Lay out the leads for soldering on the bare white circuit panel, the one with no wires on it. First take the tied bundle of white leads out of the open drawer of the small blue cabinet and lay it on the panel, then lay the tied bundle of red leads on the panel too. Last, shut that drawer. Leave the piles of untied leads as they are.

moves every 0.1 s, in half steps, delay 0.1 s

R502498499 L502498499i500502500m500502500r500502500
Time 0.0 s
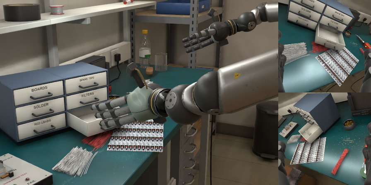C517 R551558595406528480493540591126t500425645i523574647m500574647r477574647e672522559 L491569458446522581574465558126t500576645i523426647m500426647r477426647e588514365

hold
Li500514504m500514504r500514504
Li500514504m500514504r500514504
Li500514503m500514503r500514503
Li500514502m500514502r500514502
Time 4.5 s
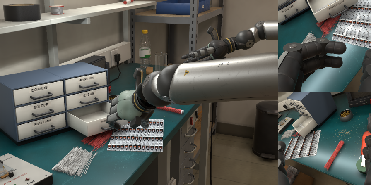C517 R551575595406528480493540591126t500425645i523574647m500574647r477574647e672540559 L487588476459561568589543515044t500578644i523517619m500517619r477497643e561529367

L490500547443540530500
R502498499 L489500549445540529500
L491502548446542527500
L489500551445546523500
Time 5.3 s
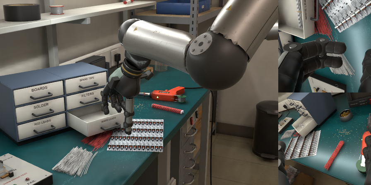C517 R551575595406528480493540591126t500425645i523574647m500574647r477574647e672540559 L482590496465588533550547428044t500578644i523517619m500517619r477497643e533532395

L486502552450556504500
L485502557450558504500
L482502567450562504500
L480502572452562503500
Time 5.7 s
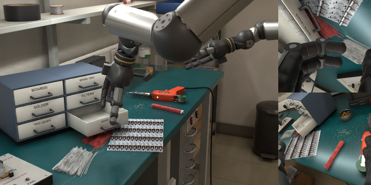C517 R551575595406528480493540591126t500425645i523574647m500574647r477574647e672540559 L478591508471595512510516402044t500578644i523517619m500517619r477497643e520526423

L478502577456564502500
L477504579461562500500
L477502564471548498500
L483500545482534498500
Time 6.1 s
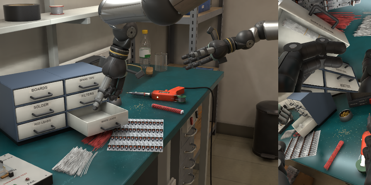C517 R551576595406528480493540591126t500425645i523574647m500574647r477574647e672540559 L474592525472596495464485408044t500578644i523517619m500517619r477497643e516512454

L491500521493518498500
hold
hold
hold
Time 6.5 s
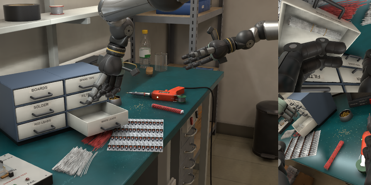C517 R551575595406528480493540591126t500425645i523574647m500574647r477574647e672540558 L472592530473596493454480414044t500578644i523517619m500517619r477497643e518506466

hold
L501498497
hold
hold
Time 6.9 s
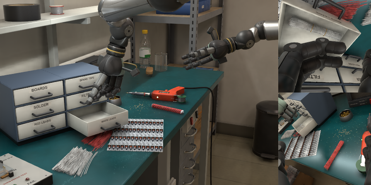C517 R551575595406528480493540591126t500425645i523574647m500574647r477574647e672540559 L472592530473596493454481413044t500578644i523517619m500517619r477497643e518506466

hold
L500510500
L498524507
L498542511501502502500
L498554511501502504500
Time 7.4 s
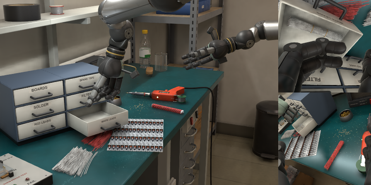C517 R551575595406528480493540591126t500425645i523574647m500574647r477574647e672540559 L471595530473596493454481413044t500578644i523517619m500517619r477497643e519506468

L500558504505500507500
L500552500507500506500
L497542499503500501500
L496528501496500495500e546484564
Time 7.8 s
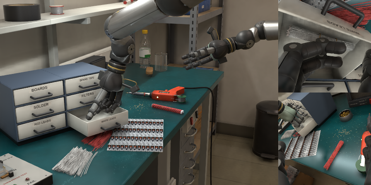C517 R551575595406528480493540591126t500425645i523574647m500574647r477574647e672540559 L471607532470595495454481413044t500578644i523517619m500517619r477497643e524509471

L504514499494500496500e537482552
L512508491497500497500e517492521
hold
hold
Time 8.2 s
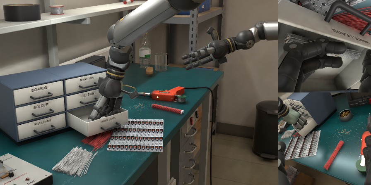C517 R551576595406528480493540591126t500425645i523574647m500574647r477574647e672540559 L471612533473596492453480414044t500578644i523517619m500517619r477497643e531507481

hold
L503498497
hold
L503502497
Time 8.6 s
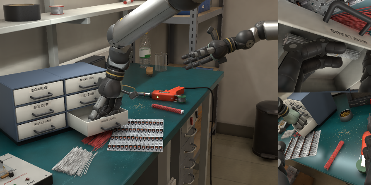C517 R551575595406528480493540591126t500425645i523574647m500574647r477574647e672540559 L470612532473596493454480414044t500578644i523517619m500517619r477497643e531507481

L503504497
L505506496e501514491
L503506497e500516489
L502508495e501514491
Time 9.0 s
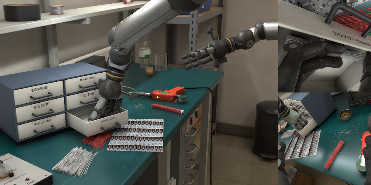C517 R551575595406528480493540591126t500425645i523574647m500574647r477574647e672540559 L471613533473596493453480414044t500578644i523517619m500517619r477497643e531508480

L502506495e502510495
L502496495e501498502
Lr500498502e499496503
Lm500499501
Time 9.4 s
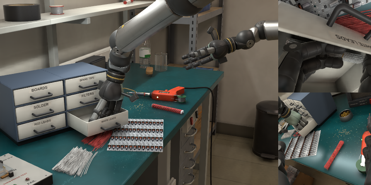C517 R551575595406528480493540591126t500425645i523574647m500574647r477574647e672540559 L471614533473596493454480414043t500578644i523517619m500517619r477498643e531509479

Lr500500501
Lr500499500
Lr500498500
hold
Lt500505497
Lt500494503
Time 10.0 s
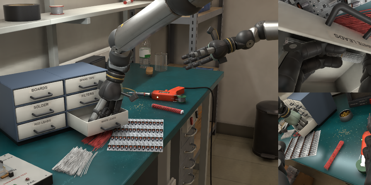C517 R551575595406528480493540591126t500425645i523574647m500574647r477574647e672540559 L470614533473596493454480414044t500579644i523517619m500517619r477497643e531509479

Lt500476509
Lt500475509r500499501
Lt500475507r500500501
Lt500474505r500500502
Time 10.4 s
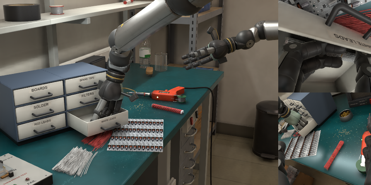C517 R551575595406528480493540591126t500425645i523574647m500574647r477574647e672540559 L470614533473596493454480414024t500558652i523517619m500517619r477497643e531509479

Lt500473503
Lt500472501r500501500
L506502498t500472500r500501499
Lt500472499
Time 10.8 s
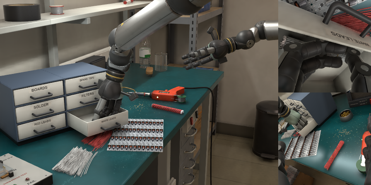C517 R551575595406528480493540591126t500425645i523574647m500574647r477574647e672540559 L470613532472596492454479414008t500543654i523517619m500517619r477497644e531509479

Lt500472497r500500499
Lt500472496
Lt500473495
Lt500473494
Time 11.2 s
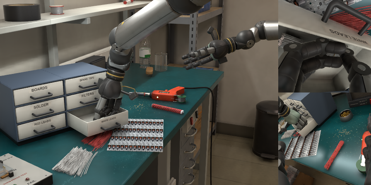C517 R551575595406528480493540591126t500425645i523574647m500574647r477574647e672540559 L470612532471595491454478414000t500530654i523517619m500517620r477497643e531509479

Lt500473494r500500499
Lt500474493r500501499
Lt500474492r500503498
Lt500474492m500502499r500504498
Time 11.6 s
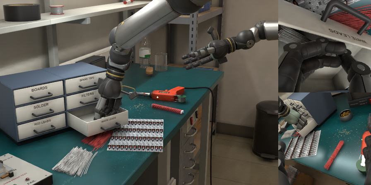C517 R551575595406528480493540591126t500425645i523574647m500574647r477574647e672540559 L470612532471595490454477414000t500525653i523517619m500515620r477496643e531509479

Lt500474492r500505498
Lt500474491r500506498
Lr500508498
Lr500509497
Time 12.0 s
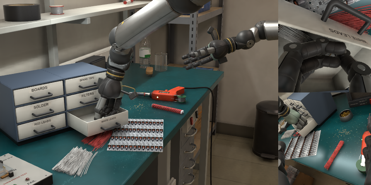C517 R551575595406528480493540591126t500425645i523574647m500574647r477574647e672540559 L470612532471595491454477414000t500522652i523517619m500514619r477496644e531508480

L506508500506500498500t500475491m500503500
L506490498507500502500t500475491r500510495e475526452
L503472492507500506500t500475490r500509495e459538419
L505448485t500475490r500509495e460522429
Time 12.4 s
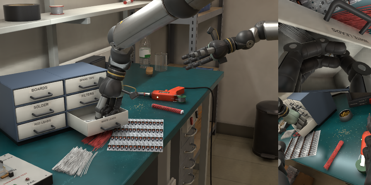C517 R551576595406528480493540591126t500425645i523574647m500574647r477574647e672540559 L470611533469595492454478414000t500519651i523517619m500513619r477496645e529511476

L510428486500498500500t500475490r500509495e472496466
L527432481499490496500t500476489
L552456468500478496500t500476489r500511494
L570486454503468497500t500476489m500505501r500512494
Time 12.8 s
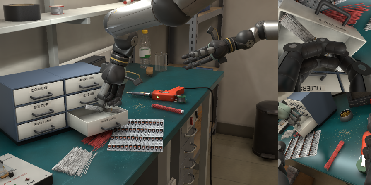C517 R551575595406528480493540591126t500425645i523574647m500574647r477574647e672540559 L476597528470595491461479410000t500516649i523517619m500512618r477493646e522516461

L580504446504464500500t500476489m500505501e541570461
L579522444505464502500e564586459
L581544442504468500500t500485492m500505500r500511495e580590457
L570560448502474499500t500481490e568570455
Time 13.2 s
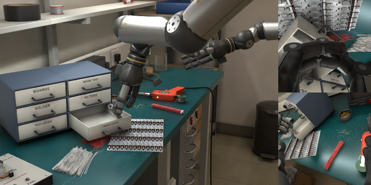C517 R551576595406528480493540591126t500425645i523574647m500574647r477574647e672540559 L489599519470595489483484403000t500515648i523517619m500512617r477495644e530529454

L549560464500480500500t500484491m500506500r500502499e536538459
L532558477500488500500t500487494m500506500
L517548487502494499500t500489495m500506500
L506530493t500490496m500506500
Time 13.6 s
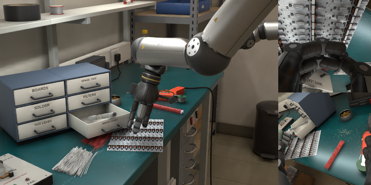C517 R551575595406528480493540591126t500425645i523574647m500574647r477574647e672540559 L498612512472595486496484401000t500513646i523517619m500512615r477500642e539539444

L505510496
hold
hold
L501494497t500493497i500498504m500503504r500496502
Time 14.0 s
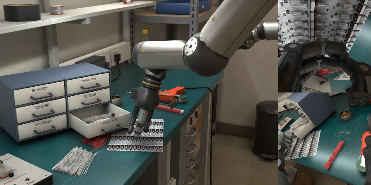C517 R551575595406528480493540591126t500425645i523574647m500574647r477574647e672540559 L499615511472595487497485401000t500513645i523517619m500512615r477500642e538539443

L501466497501508497500t500505500i500472525m500476531r500484505
L504432499505516496500t500508500i500470524m500476530r500482505e540524504
L504412499509522495500t500509499i500472517m500466528r500483503e575536517
L497410499508526493500t500510499i500478507m500474509r500485501e591534536
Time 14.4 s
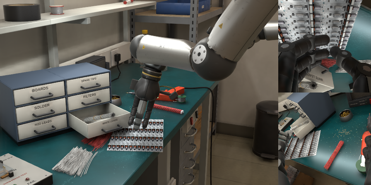C517 R551576595406528480493540591126t500425645i523574647m500574647r477574647e672540559 L499605512473596491489488401006t500519646i523493642m500495642r477486646e543542443

L472422506507532491500t500512500i500480504m500481503r500486500e559512542
L447442518507536491500t500512500i500482502m500484501r500487500e503488537
L426468530509536490500t500513500i500485501m500486500r500487500e453472522
L415490536509536490500t500511500i500488500m500489500r500489500e423460510
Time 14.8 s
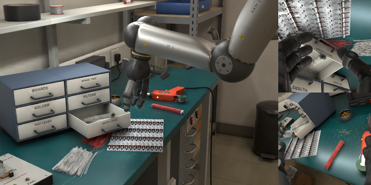C517 R551575595406528480493540591126t500425645i523574647m500574647r477574647e672540559 L489590516481598505461497408047t500533645i523469647m500468647r477468647e551543452

L415500536510534492500m500493500
L425500533510530492500
L443498524509522495500
L463498514506516498500
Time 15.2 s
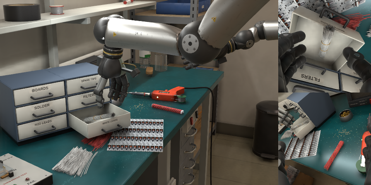C517 R551575595406528480493540591126t500425645i523574647m500574647r477574647e672540559 L474591523488598513443504418060t500540645i523461647m500462647r477461647e536534453

L481498505504508499500
hold
hold
hold
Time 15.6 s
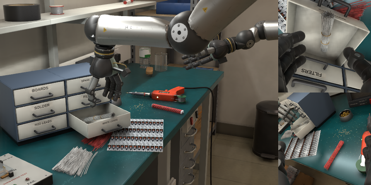C517 R551575595406528480493540591126t500425645i523574647m500574647r477574647e672540559 L471591525490598516439507421061t500540645i523461647m500462647r477461647e530529454

hold
L500518500500502500500
L496538501
L493550503500502500500
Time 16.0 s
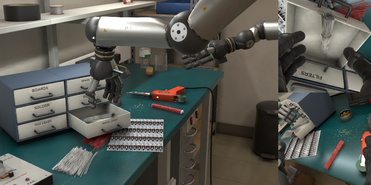C517 R551575595406528480493540591126t500425645i523574647m500574647r477574647e672540559 L471594525491598516438507422061t500540645i523461647m500462647r477461647e530529453

L493554505
L495548504503502501500
L497536503
L500520500
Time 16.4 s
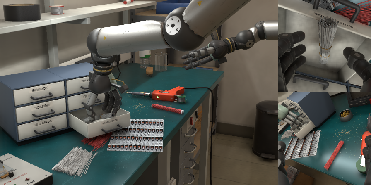C517 R551575595406528480493540591126t500425645i523574647m500574647r477574647e672540559 L469606527491598516437507422061t500540645i523461647m500462647r477461647e527526454

hold
L501498497
hold
Lt500489500m500509500
Lt500488502m500506502
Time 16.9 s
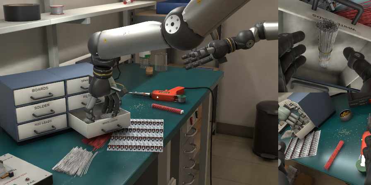C517 R551575595406528480493540591126t500425645i523574647m500574647r477574647e672540559 L469606527491598517437507422058t500539646i523461647m500463647r477461647e527526454

Lt500486501m500508501
Lt500486500m500509500
Lt500484499m500510500
Lt500484498m500510499
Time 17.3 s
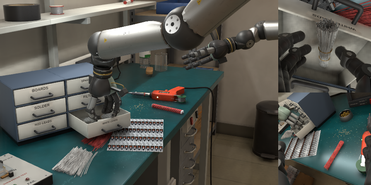C517 R551575595406528480493540591126t500425645i523574647m500574647r477574647e672540559 L469606527491598517437507422035t500525646i523461647m500472648r477461647e527526454

Lt500485497m500509499
Lt500489498m500510499
Lt500486496m500510498
Lt500483494
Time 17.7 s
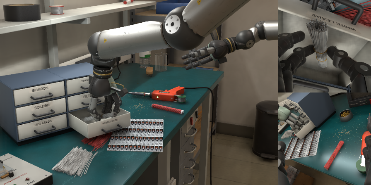C517 R551575595406528480493540591126t500425645i523574647m500574647r477574647e672540559 L469606527491598517437507422017t500512645i523461647m500477648r477461647e527526454

Lt500482492
Lt500482491
Lt500483491
L503494497t500488494
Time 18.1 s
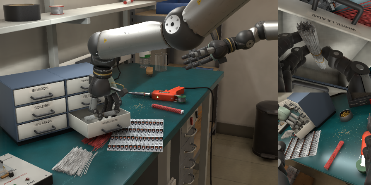C517 R551575595406528480493540591126t500425645i523574647m500574647r477574647e672540559 L469606527491598517437507422012t500503642i523461647m500472649r477461647e527527454

L510482492
L517470489
L526462484501502502500
L533458479503506503500
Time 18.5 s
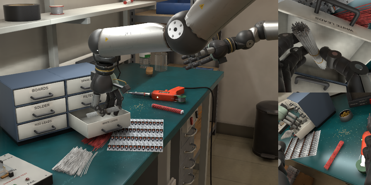C517 R551575595406528480493540591126t500425645i523574647m500574647r477574647e672540559 L472601525490598517437507423012t500501641i523461647m500471650r477461647e530530450

L541462472507512508500
L549468466511518511500
L562480460514522514500
L569492457516522513500e563552423
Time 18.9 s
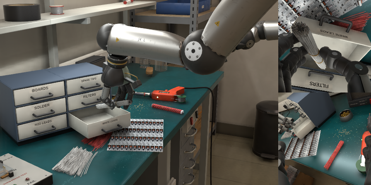C517 R551575595406528480493540591126t500425645i523574647m500574647r477574647e672540559 L480595520485596524429507430012t500501641i523461647m500471650r477461647e537538443

L575500455516524513500e564544409
L574506457515524516500e557532397
L566522464514522514500
L555538471512518510500
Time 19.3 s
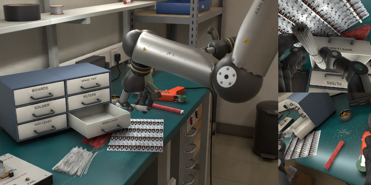C517 R551575595406528480493540591126t500425645i523574647m500574647r477574647e672540559 L496595511479591537418504444012t500501641i523461647m500471650r477461647e550548423

L533550479509512507500
L515558488
L506554493501502502500
L505542496501502502500
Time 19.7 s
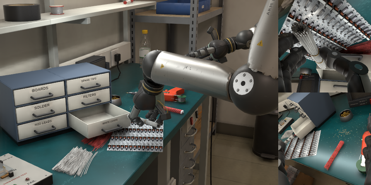C517 R551575595406528480493540591126t500425645i523574647m500574647r477574647e672540559 L502607508479588543414503450012t500501641i523461647m500471650r477461647e555548408

L503522497
hold
hold
hold
hold
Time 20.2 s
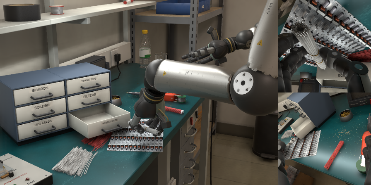C517 R551575595406528480493540591126t500425645i523574647m500574647r477574647e672540559 L502611507478588543413503451012t500501641i523461647m500471650r477461647e556548406

hold
hold
L500498500
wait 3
Lt500511503i500487500
Lt500516505
Lt500516504i500487499
